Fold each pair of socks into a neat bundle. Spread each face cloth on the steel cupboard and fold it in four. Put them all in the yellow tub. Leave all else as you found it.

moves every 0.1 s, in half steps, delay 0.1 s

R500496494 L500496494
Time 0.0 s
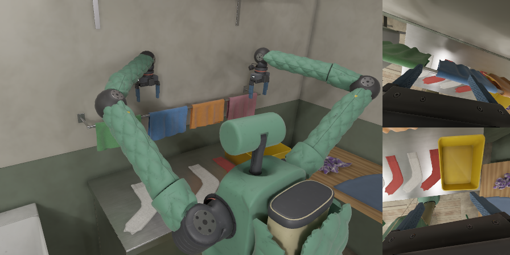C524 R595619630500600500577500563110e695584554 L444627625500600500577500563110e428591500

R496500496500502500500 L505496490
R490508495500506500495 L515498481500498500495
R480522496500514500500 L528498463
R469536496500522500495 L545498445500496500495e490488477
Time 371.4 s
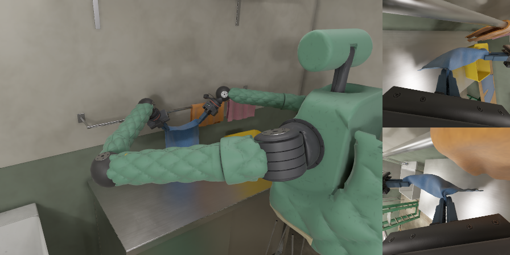C524 R514661630437575481539552576005e678628625 L472661603542576550586449504003e441628446

R503502494 L502504493499500499500
R506508489 L506508486
R514516479497500497500 L511514476497500497500
R520522471496500496500 L515520467496500496500
R524528464496500496500 L519528458495500494500
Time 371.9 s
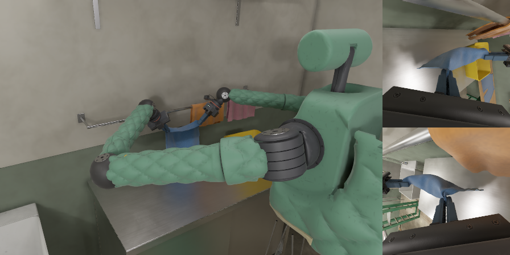C524 R516663627438576480540552576005e680629625 L474663600543576549585448505003e440630443

R526534460494502497500e483524497 L522534456493500495500
R526536457493502495500e482520498 L524536456493500495500
R527536459493500495500 L524536458493500495500
R526538460493500495500 L524538458493500495500e508522509
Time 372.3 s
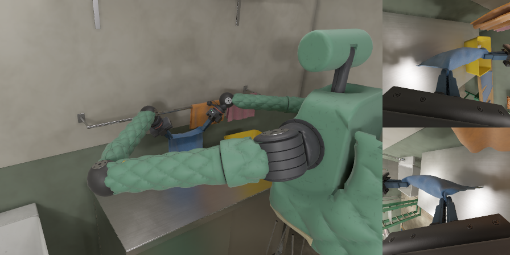C524 R521669620440577478541554574005e684630624 L478669592545576546584446507003e440632438

R526540460493500495500 L524538458493500495500
R524538458493500495500 L524538458493500495500
R524540458493500495500 L524540458493500495500
R524538458493500495500 L526538460493500495500
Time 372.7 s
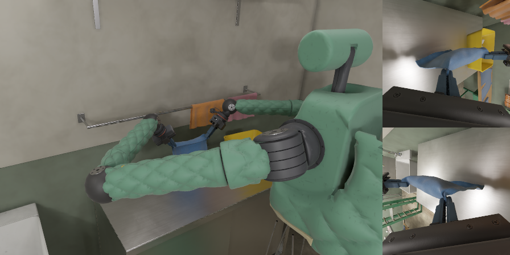C524 R526677612442577474543556571005e688633622 L483677584548577542582444510003e440634432

R524538461494500497500 L526538460493500495500
R526540460494500497500 L526540460493500495500
R524540461493500495500 L523542460493500495500
R524540461493502495500e480524496 L524540461493500495500e508522509
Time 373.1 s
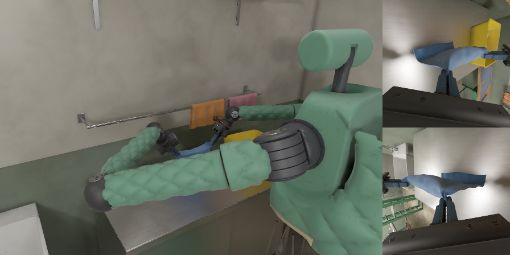C524 R531686604444578471544557569005e691636621 L489686576550577538580442512003e440638427

R524542458493502495500 L526542460493500495500
R524540458493500495500 L524540461494500497500
R526540460493500495500 L524540458494500497500
R526540460493500495500 L524538458493500495500
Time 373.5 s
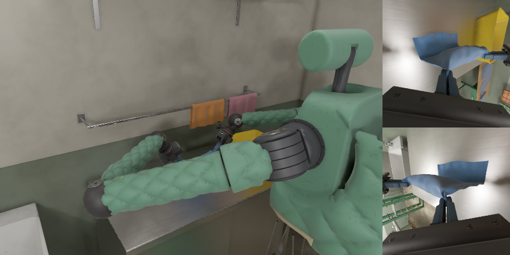C524 R537695595447578467546560566005e695640618 L495695567553578534579440515003e441641421

R526540457493500495500 L524540458493500495500
R524540458494500497500 L526538460493500495500
R524540461494500497500 L526540460493500495500
R526540460493500495500 L524538461494498497500
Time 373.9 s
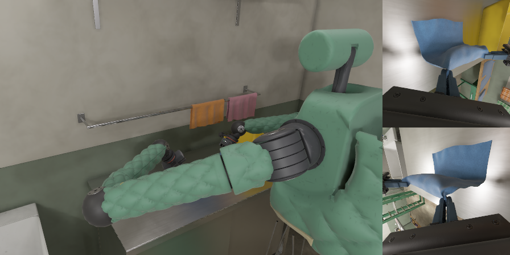C524 R542702588449578464548561563005e697642617 L499702560555578531577438518003e442644417

R526538460493502495500e483522497 L526540460494498497500e507520507
R524538458493502495500 L526538460493500495500
R524540458493500495500 L524538458493500495500
R526540457493500495500 L526540457493500495500
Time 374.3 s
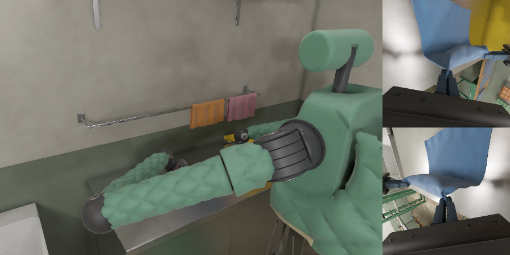C524 R548712579451577460550563560005e700646615 L505711551557577527575437521003e443647412

R527540459494500497500 L527540459493500495500
R527540459496500496500 L526538460494500497500
R527538459495500494500 L524538458494500497500
R526538457493500495500 L526538457493500495500
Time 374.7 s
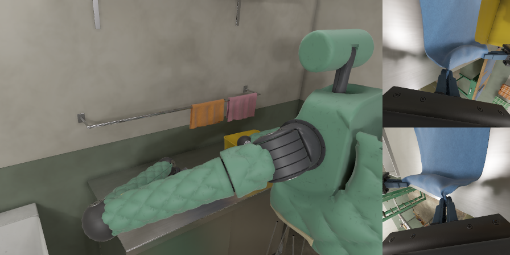C524 R553720570454577456552563558005e703650612 L510719542559577524573436524003e445650407

R524538458494502497500 L527538459493500495500
R527538459493502495500e485522495 L527538459493500495500e508520509
R529536457493500495500 L526536457493500495500
R526534457493500495500 L526534457494500497500
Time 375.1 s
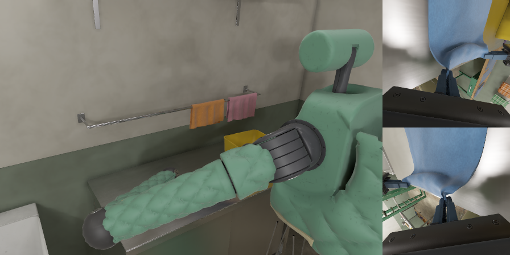C524 R558727563455576453554564554005e704652611 L515726535562576521571435526003e446651404

R527534456493500495500 L529534454493500495500
R527530459494500497500 L526530460493498495500
R523526466494500497500 L521526467494500497500
R515520475 L515520475496500498500
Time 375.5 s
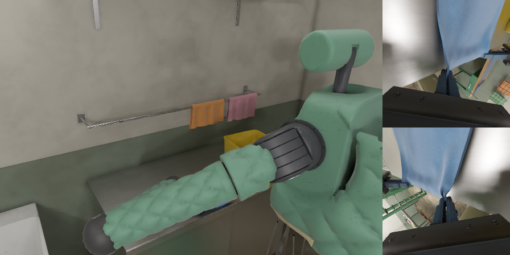C524 R564734553458575449555566551005e707656608 L521734525564575517569434530003e447654399

R509512483497500497500 L511512485
R506506492 L506506492
hold
hold
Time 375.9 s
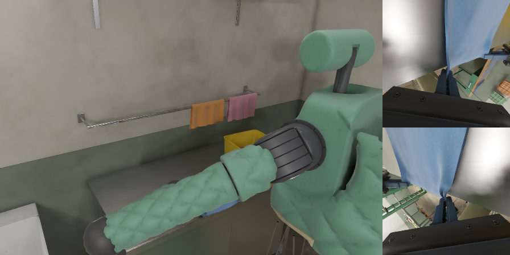C524 R566736551459575448556566551005e707656607 L523736523565575516569434530003e448655399

hold
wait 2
L504502499
R503504497
hold
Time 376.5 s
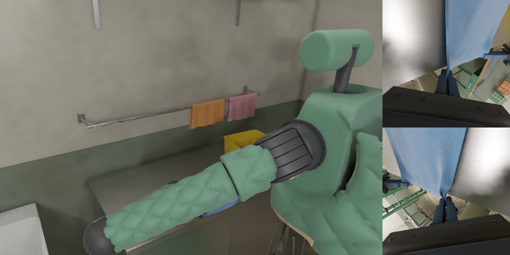C524 R566736551459575448556566551005e707656607 L523736523565575516569434530003e448655399

hold
hold
R503498497500502500516 L500498497500500500517
R503496497 L499496496
hold
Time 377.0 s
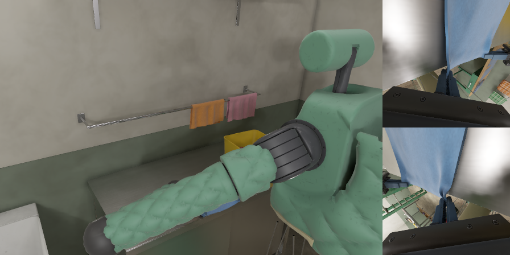C524 R566736551459575448556566550005e707656607 L523735523565575516569434530003e448655399

R501500499
R507500502 L499502496
R514502506 L493502493
R524502511 L486500488
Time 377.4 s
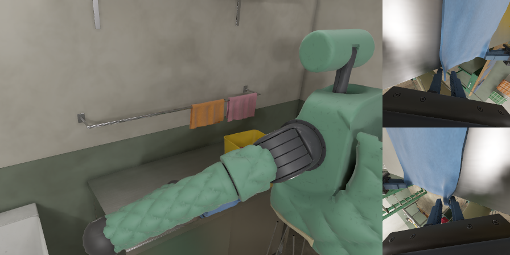C524 R567735552459575448556566550021e709655607 L522735522565574516568434530020e448654398

R531498515501500499503 L479498484501500501504
R536494518506496500500 L475496482501504504500
R539494519508492500500e505480509 L475494479502506509500e494488511
R536492513513488499500 L480490481504510513500
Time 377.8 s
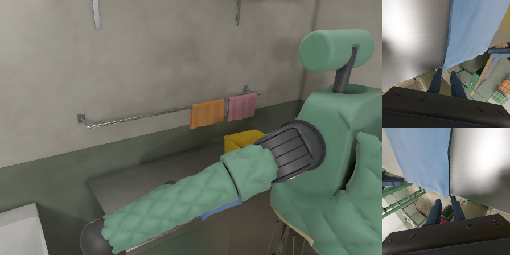C524 R574734556460576450555564554024e715650607 L517734519563576515571435528024e447651394

R531488510520486498504 L484488482508514517504
R520490501524482497500 L495490486509518522500
R509494492526480498500 L503494489510522526500
R505496490528478498500 L506496492510522526500
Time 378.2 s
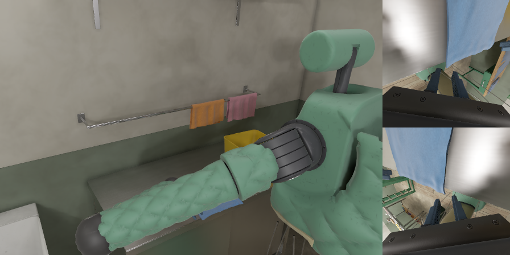C524 R578732557466583457549555567028e716647608 L515732516554583514581444517028e445647393

R505494487528478498500 L507496490510522526500
R503496486530478497500 L509496489510522526500
R505496485528478498504 L510496490510522526504
R505496487528478498500 L512496492510522526500
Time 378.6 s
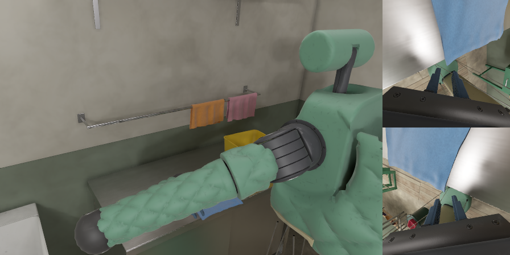C524 R579731555472591470537539584028e712647610 L517731515540591513592460499028e444646395

R505498487528478498500 L512498492512522527500
R503500486527478497500 L509500492512522527500
R502500487527478497500 L509500492509522527500
R500500489528478498500 L509500495509522527500e496504537
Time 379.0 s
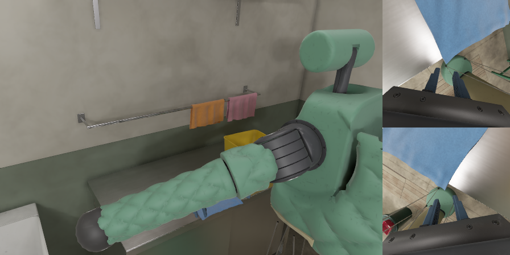C524 R579730553478597487521518596032e704650612 L519730513521597515596482479032e444646398

R502500490530480497503 L509500498510520526503e497504538
R499502493530480497500 L507502499510522526500
R499502493528478498500 L507504499510522526500
R499502493528478498500e449506512 L507502499510522526500
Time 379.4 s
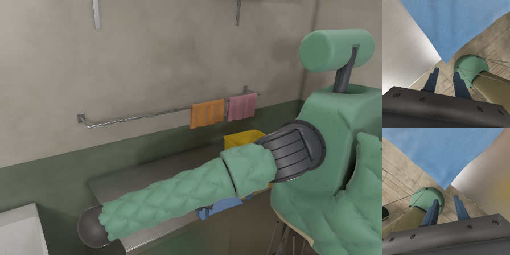C524 R579729551479598504505497600035e697653613 L520730513506598520593502463035e444647402

R499504493528478498500 L510502499510522526500
R496504493528478498500 L508504500512522527500
R496506493527478497500 L508506500512520527500
R496506493528478498500 L508506500510520526500
